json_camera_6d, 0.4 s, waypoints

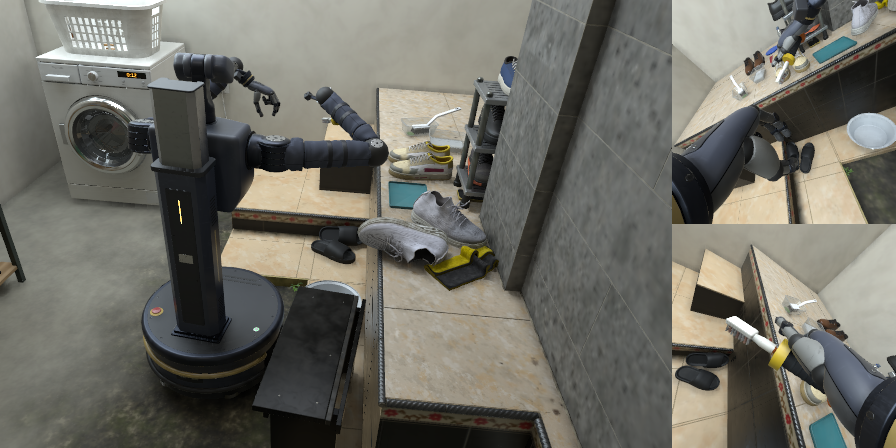R 27 -376 2001, 8 76 65, 58 -56 59, 0, tips 65 96 79, 22 51 88, 5 47 83, -12 45 78, -29 46 70. L -282 -457 2050, 10 91 41, -99 12 -3, 34, tips 15 -22 124, 24 -71 126, 7 -71 125, -10 -40 66, -21 -39 60. Base. Camera 1564, 6 -85 -53
{"right": {"position": [0.027, -0.376, 2.001], "rotation": [-0.810, -0.326, 0.487, 0.580, -0.563, 0.589], "gripper": 0.000, "thumb": [0.065, 0.096, 0.079], "index": [0.022, 0.051, 0.088], "middle": [0.005, 0.047, 0.083], "ring": [-0.012, 0.045, 0.078], "little": [-0.029, 0.046, 0.070]}, "left": {"position": [-0.282, -0.457, 2.050], "rotation": [0.075, 0.402, -0.912, -0.992, 0.120, -0.028], "gripper": 0.034, "thumb": [0.015, -0.022, 0.124], "index": [0.024, -0.071, 0.126], "middle": [0.007, -0.071, 0.125], "ring": [-0.010, -0.040, 0.066], "little": [-0.021, -0.039, 0.060]}, "base": [0.000, 0.000, 0.000]}

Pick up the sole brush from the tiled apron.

{"right": {"position": [0.027, -0.377, 2.001], "rotation": [-0.810, -0.326, 0.487, 0.580, -0.563, 0.589], "gripper": 0.000, "thumb": [0.064, 0.095, 0.080], "index": [0.022, 0.050, 0.085], "middle": [0.005, 0.047, 0.078], "ring": [-0.012, 0.045, 0.074], "little": [-0.029, 0.046, 0.069]}, "left": {"position": [-0.282, -0.457, 2.050], "rotation": [0.075, 0.403, -0.912, -0.992, 0.120, -0.028], "gripper": 0.034, "thumb": [0.015, -0.023, 0.124], "index": [0.023, -0.071, 0.126], "middle": [0.007, -0.071, 0.125], "ring": [-0.010, -0.040, 0.066], "little": [-0.021, -0.039, 0.060]}, "base": [0.002, 0.000, 0.003]}
